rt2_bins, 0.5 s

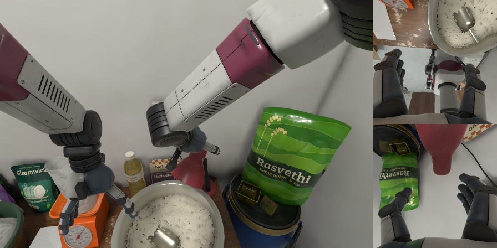R 729 -112 378, 55 -43 -71, 65 76 4, 98, tips 0 -59 145, 23 57 147, 0 57 147, -23 58 147. L 572 165 309, -24 0 -97, 0 -100 0, 126, tips 0 76 145, 23 -74 147, 0 -74 147, -23 -74 147. Camera 321 -12 727, 83 -12 -54, -14 -99 0

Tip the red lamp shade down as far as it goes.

1 128 128 128 128 128 128 56 128 128 128 128 128 128 128 128 128 128 128 128 128 128 128 128 128 128 0 128 128 128 128 128 128 128 128 128 128 128 128
